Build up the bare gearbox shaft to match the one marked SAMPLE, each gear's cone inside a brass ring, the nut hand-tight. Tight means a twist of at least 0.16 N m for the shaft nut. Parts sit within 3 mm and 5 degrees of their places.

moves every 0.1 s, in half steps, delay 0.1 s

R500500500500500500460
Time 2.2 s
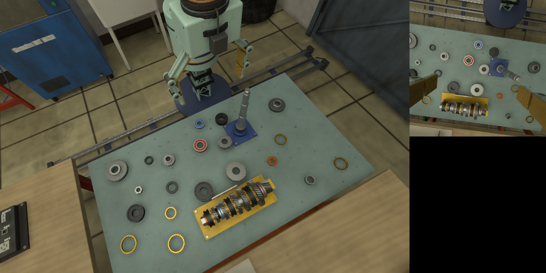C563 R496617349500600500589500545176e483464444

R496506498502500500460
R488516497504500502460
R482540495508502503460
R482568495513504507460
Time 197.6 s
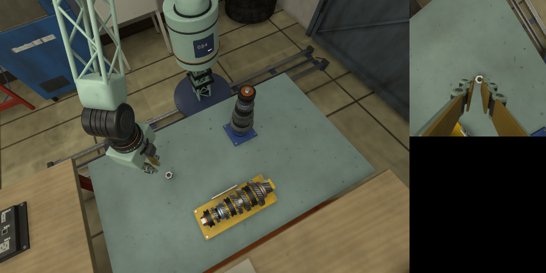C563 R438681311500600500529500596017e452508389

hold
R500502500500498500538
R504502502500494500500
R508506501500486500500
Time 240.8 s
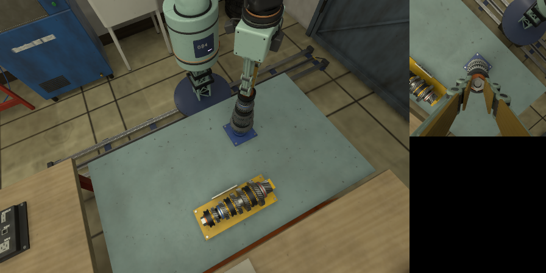C563 R527637366500600500565500576029e499467442

R500500500500578500500
R500500500500578500500
R500500500500580500500
R500500500500580500500
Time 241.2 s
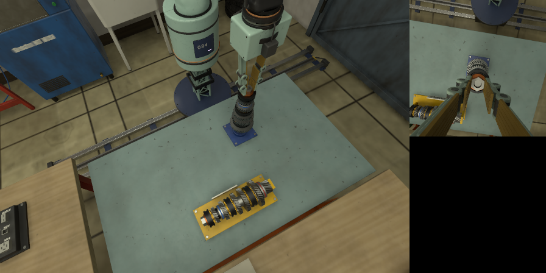C563 R527637366500600500597500525029e499467442

R500500500500578500500
R500500500500578500500
R500500500500578500500
R500500500500578500500
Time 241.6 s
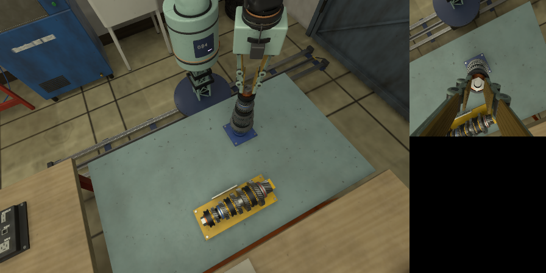C563 R527637366500600500596500472029e499467442

R500500500500578500500
R500500500500580500500
R500500500500580500500
R500500500500578500500
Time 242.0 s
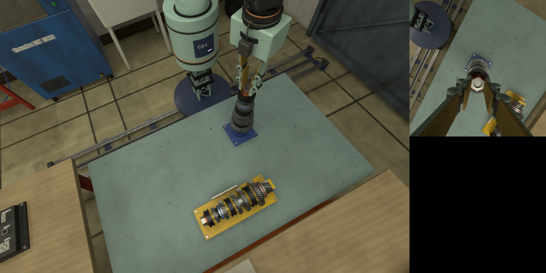C563 R527637366500600500557500418029e499467442

R500500500500578500500
R500500500500578500500
R500500500500578500500
R500500500500578500500
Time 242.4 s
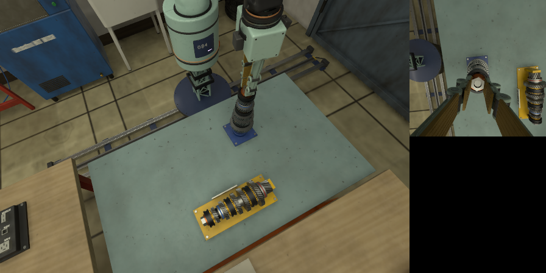C563 R527637366500600500499500400029e499467442

R500500500500578500500
R500500500500578500500
R500500500500566500500
R500500500500550500500
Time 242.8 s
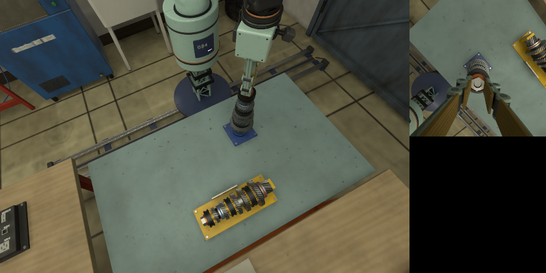C563 R527637366500600500451500413029e499467442

R500500500500530500500
hold
hold
R500500500500506500529
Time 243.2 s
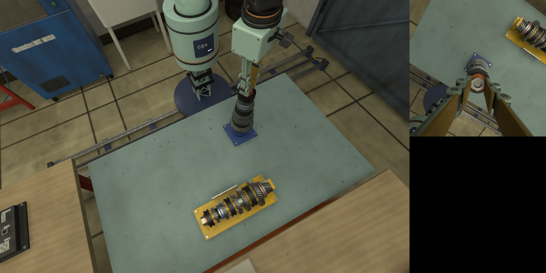C563 R527637366500600500438500422030e499467442

hold
hold
hold
hold
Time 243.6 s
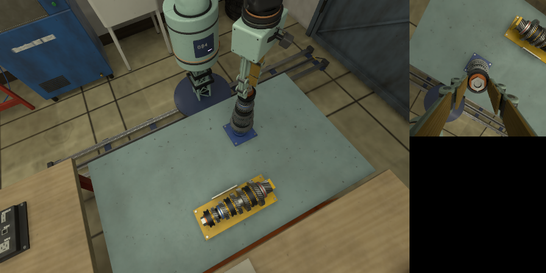C563 R527637366500600500436500423060e499467442

hold
hold
R500484500
R500460500
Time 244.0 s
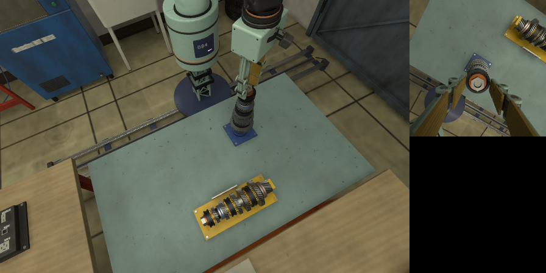C563 R527635366500600500436500423060e499467443

R500432500
R500412500
R500402500
R500402502
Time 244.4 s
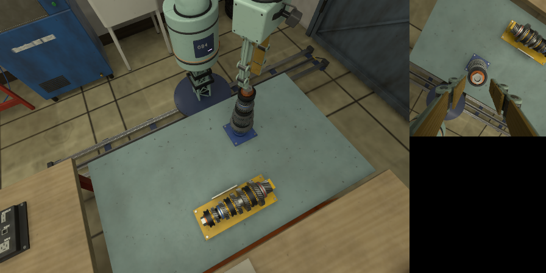C563 R527615366500600499436499423060e495461454

R500422500
R500444500
R500472500
R500490500
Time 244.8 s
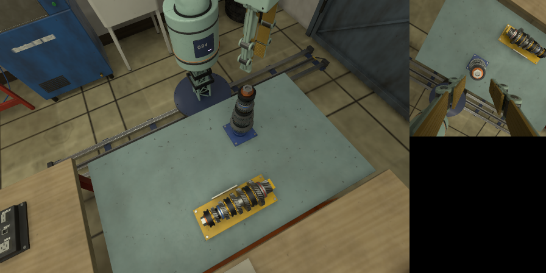C563 R527604366500600500436500423060e492458461

hold
hold
hold
hold
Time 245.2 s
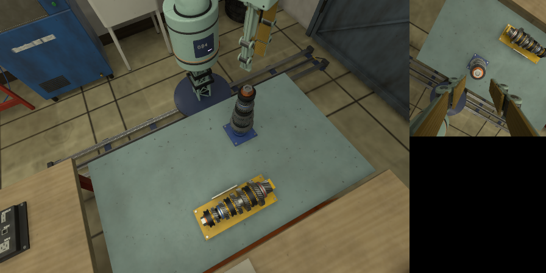C563 R527604366500600500436500423060e493458461

hold
hold
hold
hold
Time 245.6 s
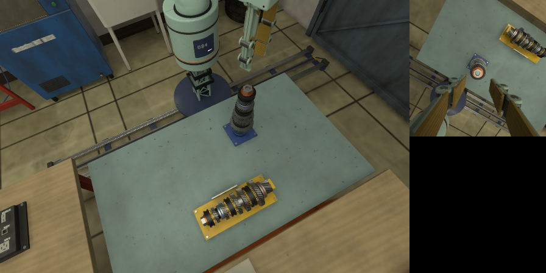C563 R527604366500600500436500423060e493458460

hold
hold
hold
hold
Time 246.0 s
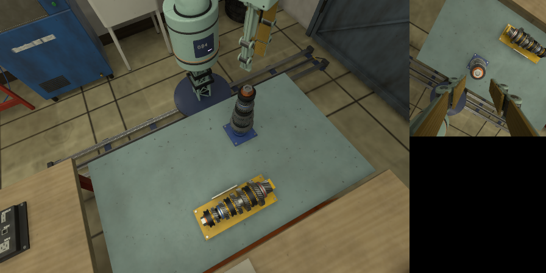C563 R527604366500600500436500423060e493458460

done
